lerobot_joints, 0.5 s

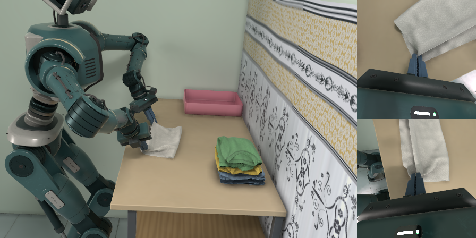R joints 76 65 -115 139 -149 35 8, 326 -113 31, 35 56 -75, 93 -12 34, 2. L joints 84 46 -115 137 35 -73 -129, 362 134 29, 47 -9 -88, -73 -61 -32, 2. Torso joints 343. Base. Camera 341 -1385 646, 8 93 -37, 100 -6 6
{"right_j1.pos": 76.3, "right_j2.pos": 65.3, "right_j3.pos": -115.0, "right_j4.pos": 138.6, "right_j5.pos": -149.4, "right_j6.pos": 34.5, "right_j7.pos": 7.8, "right_grip.pos": 1, "left_j1.pos": 83.9, "left_j2.pos": 45.7, "left_j3.pos": -115.3, "left_j4.pos": 137.2, "left_j5.pos": 34.8, "left_j6.pos": -73.5, "left_j7.pos": -129.1, "left_grip.pos": 1, "t1.pos": 342.7, "forward.pos": 0.0, "left.pos": 0.0, "turn_left.pos": 0.0}

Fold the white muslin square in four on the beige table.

{"right_j1.pos": 76.5, "right_j2.pos": 65.6, "right_j3.pos": -115.1, "right_j4.pos": 139.0, "right_j5.pos": -148.9, "right_j6.pos": 34.9, "right_j7.pos": 7.4, "right_grip.pos": 11, "left_j1.pos": 83.9, "left_j2.pos": 45.9, "left_j3.pos": -115.4, "left_j4.pos": 137.3, "left_j5.pos": 34.7, "left_j6.pos": -73.5, "left_j7.pos": -129.0, "left_grip.pos": 12, "t1.pos": 342.7, "forward.pos": 0.0, "left.pos": -0.1, "turn_left.pos": 0.0}
